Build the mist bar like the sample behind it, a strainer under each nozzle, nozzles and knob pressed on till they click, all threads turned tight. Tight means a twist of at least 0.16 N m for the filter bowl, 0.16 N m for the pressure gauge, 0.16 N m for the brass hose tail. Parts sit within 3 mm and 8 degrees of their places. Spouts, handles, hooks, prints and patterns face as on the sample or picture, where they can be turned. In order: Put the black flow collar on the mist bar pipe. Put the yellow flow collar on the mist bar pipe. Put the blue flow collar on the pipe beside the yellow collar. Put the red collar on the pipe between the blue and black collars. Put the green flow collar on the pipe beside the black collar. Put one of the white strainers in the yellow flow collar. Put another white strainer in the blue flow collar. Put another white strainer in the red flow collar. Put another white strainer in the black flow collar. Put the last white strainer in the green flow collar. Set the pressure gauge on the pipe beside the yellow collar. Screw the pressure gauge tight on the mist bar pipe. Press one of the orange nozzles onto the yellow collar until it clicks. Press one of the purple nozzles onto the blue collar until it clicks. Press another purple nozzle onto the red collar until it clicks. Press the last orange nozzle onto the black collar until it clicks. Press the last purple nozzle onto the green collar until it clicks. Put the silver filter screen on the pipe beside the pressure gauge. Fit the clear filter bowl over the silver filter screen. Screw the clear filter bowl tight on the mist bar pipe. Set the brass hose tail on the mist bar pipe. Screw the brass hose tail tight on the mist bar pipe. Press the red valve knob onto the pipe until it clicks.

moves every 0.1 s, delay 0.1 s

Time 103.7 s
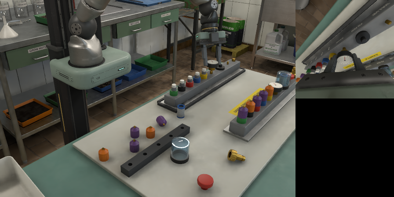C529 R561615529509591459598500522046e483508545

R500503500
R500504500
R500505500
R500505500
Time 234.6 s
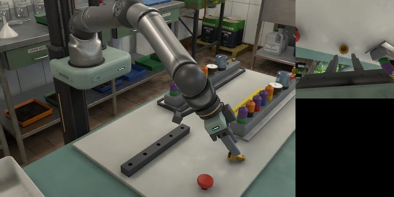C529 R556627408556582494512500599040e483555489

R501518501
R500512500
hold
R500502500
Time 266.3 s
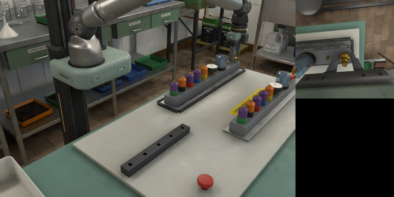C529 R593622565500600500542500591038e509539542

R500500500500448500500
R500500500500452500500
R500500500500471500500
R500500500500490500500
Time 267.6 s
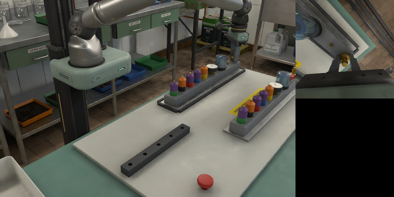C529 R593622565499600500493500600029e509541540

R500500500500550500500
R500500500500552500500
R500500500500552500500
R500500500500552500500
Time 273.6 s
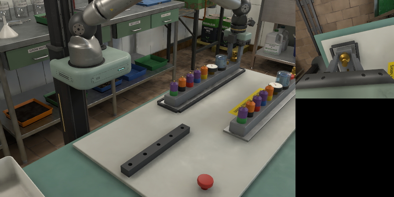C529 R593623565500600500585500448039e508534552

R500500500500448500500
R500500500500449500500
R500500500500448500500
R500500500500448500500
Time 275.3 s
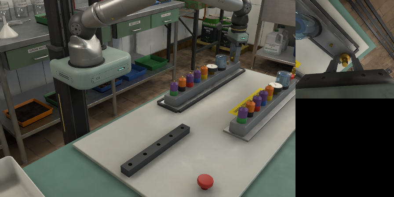C529 R593623565500600500486499599031e509542538

hold
hold
R500500500500512500500
R500500500500533500500
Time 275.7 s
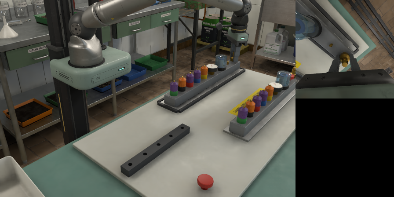C529 R593623565500600501489499599028e509541539

R500500500500547500500
R500500500500551500500
R500500500500552500500
R500500500500552501500
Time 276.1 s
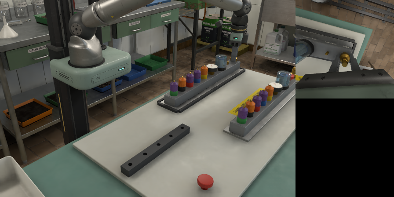C529 R593623565500600501556499583028e508538543

R500500500500552501500
R500500500499552500500
R500500500499552500500
R500500500500552501500
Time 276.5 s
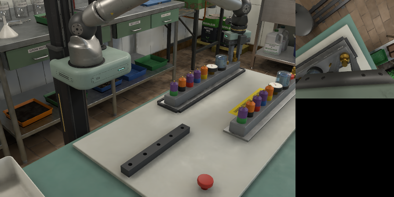C529 R593623565500600500598499518028e508536548

R500500500500552500500
R500500500500552500500
R500500500500552501500
R500500500500552501500
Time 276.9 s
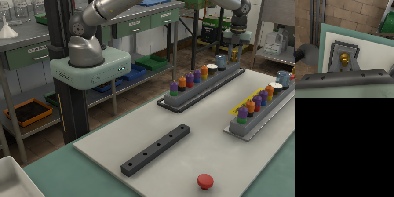C529 R593623565501600500575500434028e508534553

R500500500500552500500
R500500500500552500500
R500500500500552500500
R500500500500552500500
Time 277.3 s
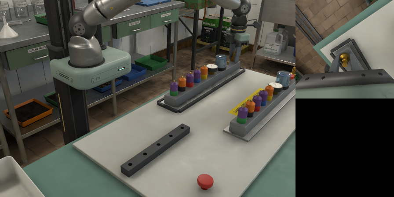C529 R593623565501600500505500400028e507533559

R500500500500552500500
R500500500500552500500
R500500500500552500500
R500500500500552500500
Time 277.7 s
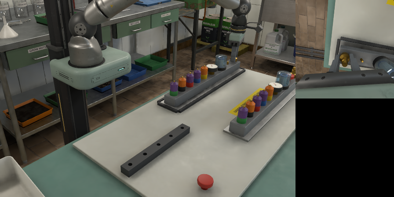C529 R593623565500600500440500420028e507533564

R500500500500552500500
R500500500500552500500
R500500500500552500500
R500500500500552500500
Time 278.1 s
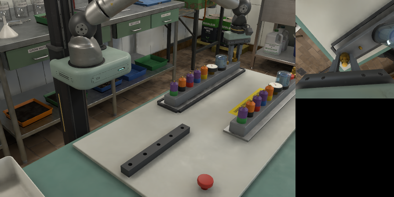C529 R593623565500600500401500487028e507534570

R500500500500552500500
R500500500500552500500
R500500500500552500500
R500500500500552500500
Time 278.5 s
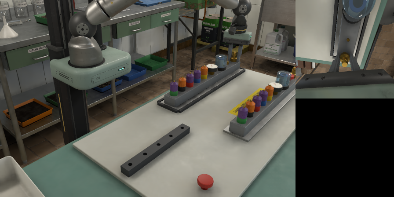C529 R593623565500600500428500570028e508535575

R500500500500552500500
R500500500500552500500
R500499500500540500500
R500499500500519500500
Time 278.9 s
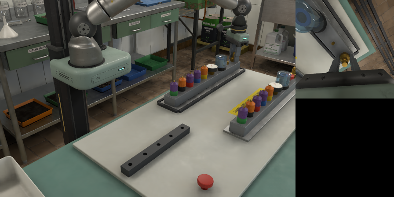C529 R593623565500600500488500599028e508537579

hold
hold
hold
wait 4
R500498500500500500510
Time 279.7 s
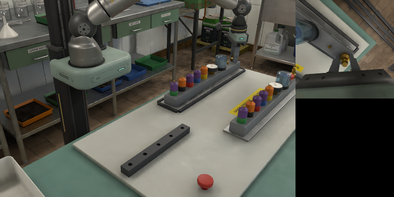C529 R593623565500600500497500600028e508537579

hold
hold
hold
R500501500500489500500
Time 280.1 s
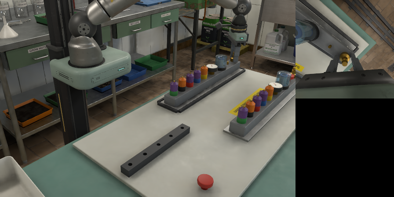C529 R593623565500600500494500600038e508537579

R500501500500469500500
R500500500500456500500
R500500500500452500500
R499500500500452500500
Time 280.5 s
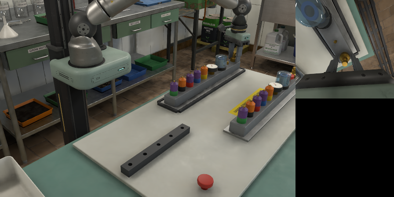C529 R593623565500600500442500581038e507535576

R500500500500452500500
R500500500500452500500
R500500500500452500500
R500500500500452501500
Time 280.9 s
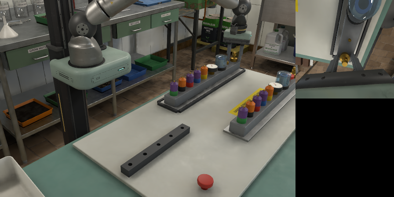C529 R593623565500600499401500512038e507534571

R500500500500452501500
R500500500500463500500
R500500500500482500500
hold
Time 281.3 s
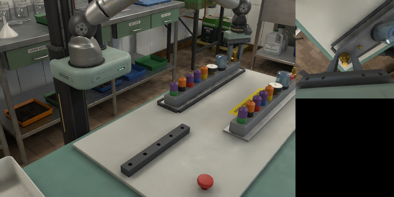C529 R593623565500600499405500468038e507534567

hold
hold
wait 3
R500501500
hold
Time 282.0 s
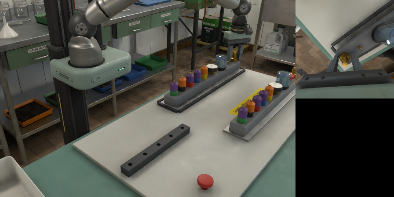C529 R593623565500600499405499469038e508534567

hold
hold
R500500499500500500462
hold
R500500500
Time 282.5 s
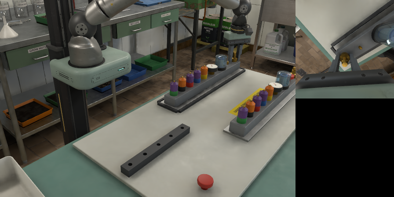C529 R593623565500600499405499469029e508534567

hold
R500500500500509500500
R500500500500524500500
R500500500500534500500
R500500500500537500500
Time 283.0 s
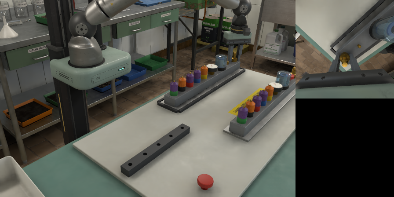C529 R593623565499600499400499500028e508534569

R500500500500537500500
R500500500500537500500
R500500500500536500500
R500500500500535500500
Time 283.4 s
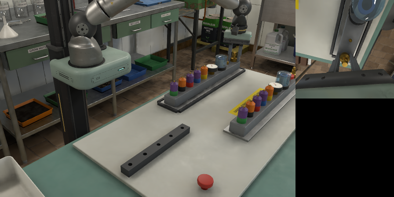C529 R593623565499600500412499547028e508535573

R500500500500529500500
R500500499500521500500
R500500499500514500500
R500500500499509500500
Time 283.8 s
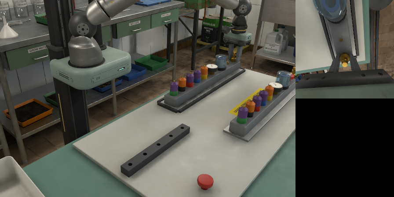C529 R593623565499600500436499576028e508536575

R500500500499506500500
hold
hold
R500499500500508500500
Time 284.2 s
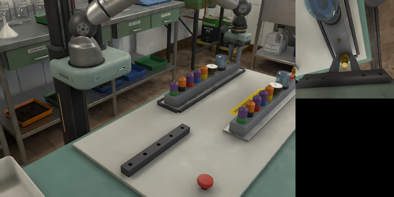C529 R593623565499600500440500580028e508536575

R500499500500513500500
R500500500500512500500
R500500500500508500500
R500500500500505500500
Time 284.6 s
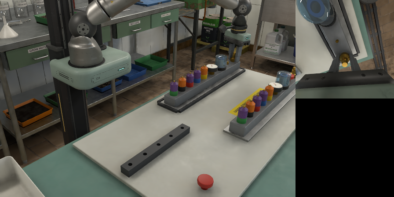C529 R593623565499600500451500587029e508536576

hold
hold
R500500500500501500526
hold
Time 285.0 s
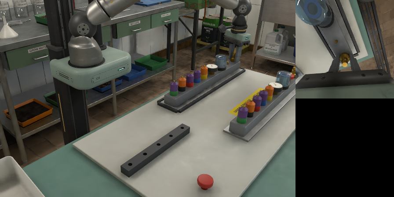C529 R593623565499600500453500588030e508536576

hold
hold
R500498500
R500491500
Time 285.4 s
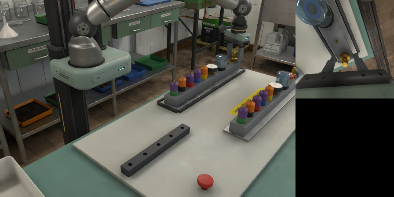C529 R593623565499600500453500588055e508536576

R500483500
R500476500
R500470498
R497465490500499500500
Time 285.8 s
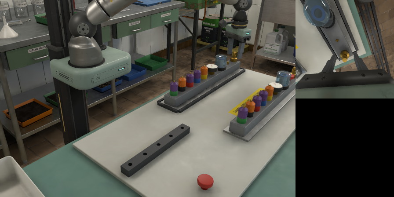C529 R593613565500600500453500588055e506532575

R493464480499498500500
R488473466498495500500
R484485455498493500500
R482495450498491500500
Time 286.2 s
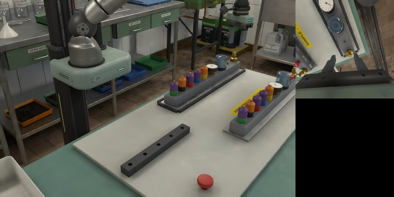C529 R588601551500600498447502585055e501525570

R482500449496489499500
R482503449496489500500
R481503448496489500500
R482504448496488500500
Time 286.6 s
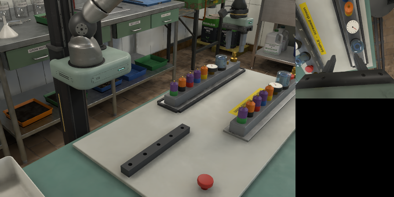C529 R580602527501600492434507575055e497519561

R482503449496488500500
R482504449496489501500
R482503449495489501500
R482503449495489501500
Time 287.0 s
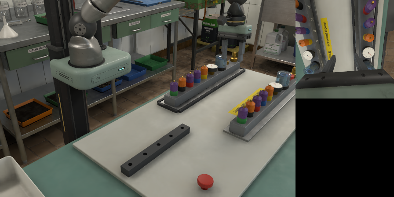C529 R573603505503599486421511561055e495517553

R482503448496489501500
R482503448496489501500
R482503449496489501500
R482503449496489501500
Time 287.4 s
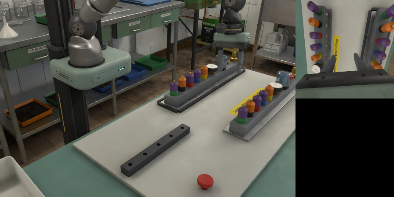C529 R566605484504598481413512548055e493518542

R482503449495489502500
R482503449495489502500
R482504449495489502500
R482504448496489502500
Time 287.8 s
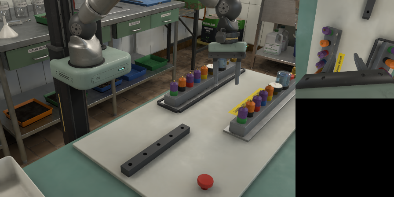C529 R558606461505597475406513531055e491520531

R482503449496489502500
R482504449495489502500
R482503449495489502500
R482503449495489503500
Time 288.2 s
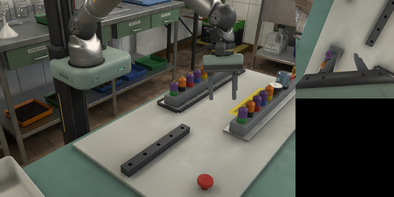C529 R551608438506595470402511514055e489525518

R482503448495490503500
R483504449496490503500
R482504449495489503500
R482504449495489503500
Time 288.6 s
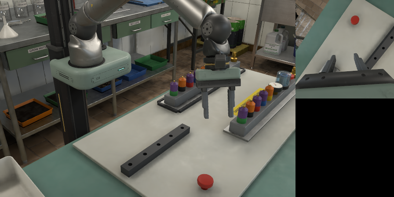C529 R543609415507593465400507497055e486534505

R482504449495490503500
R482508449496491503500
R483513452497493502500
R486522460497495501500
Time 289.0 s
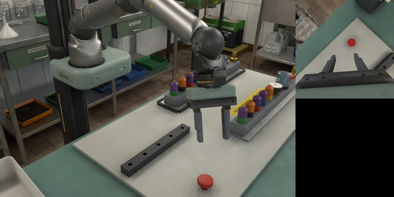C529 R536612393509591460402501482055e481552489

R490528471498497501500
R496524485
R499518495
R501507500
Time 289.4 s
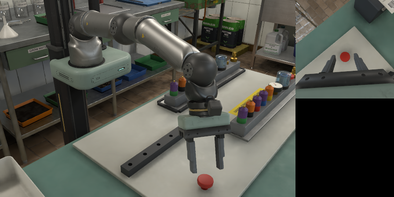C529 R532623382509591459402499478055e479567483

hold
hold
hold
hold
hold
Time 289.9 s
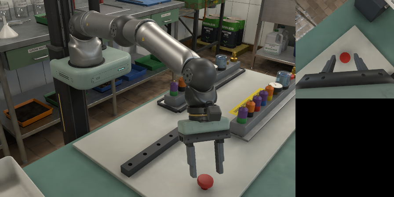C529 R532624382509591459402500478055e479567483

R500504500
R500509500
R500514500
R500515500500500499500
R500512500
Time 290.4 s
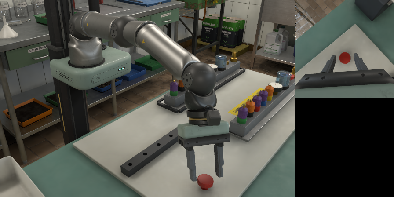C529 R532628382509591459402500478055e479568483

R500508500
hold
hold
hold
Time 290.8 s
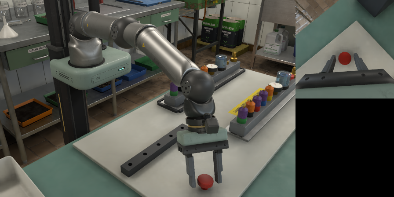C529 R532631382510590459402501478055e480568483

hold
R500500500500500500460
R500500500500500500460
R500500500500500500460
R500500500500500500490
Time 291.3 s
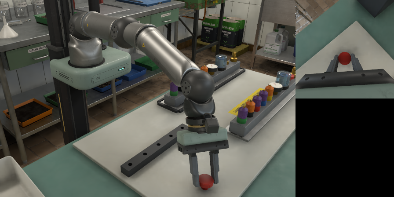C529 R532631382510590459402501478036e479568483

R500500500500500500490
R500500500500500500490
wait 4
R500492500
R501484502
R505481514
R510483528
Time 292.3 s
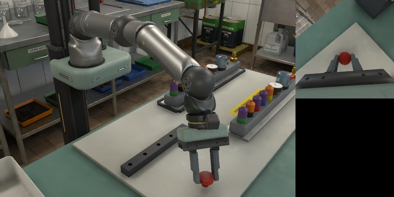C529 R533626384510590459402501478036e480561485

R513484541500501501500
R514489549
R516492552501502500500
R516492552501502500500
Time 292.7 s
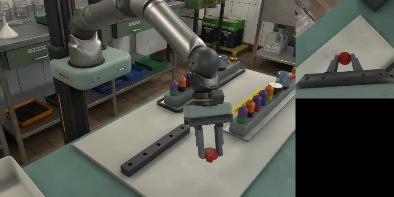C529 R538621402509590458402500479036e486539500

R516493551501502501500
R516492552500502501500
R516492552500502500500
R517491552
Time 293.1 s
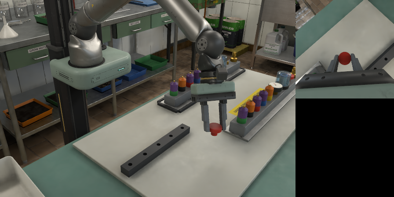C529 R545617425508590458402500482036e490527517

R517492551500501500500
R517492551500502501500
R516492551501502501500
R516491551501502500500
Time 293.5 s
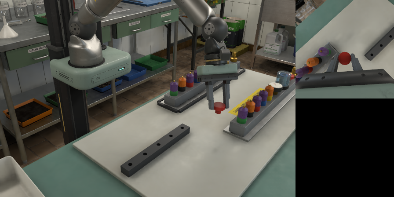C529 R553613451507591458401500485036e492520533

R517492551500502500500
R517492552500502501500
R517492551
R516491551500502500500
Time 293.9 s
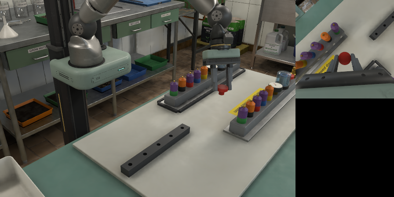C529 R559610471505591458401500487036e492516548

R516492551
R517492551500502500500
R517492551
R517492552500501500500
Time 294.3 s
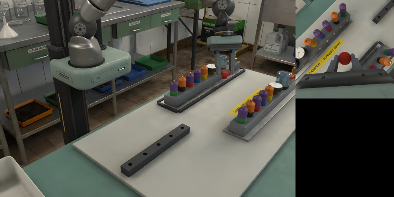C529 R567606497504591458401500490036e492514561

R517492552500502500500
R517492551
R516492551501502500500
R516492551
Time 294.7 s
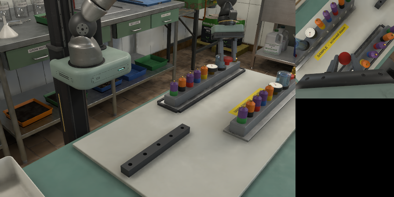C529 R573602517504591458400500492036e492515571

R517494551500501500500
R517497551500502501500
R516504551
R515513547500501500500
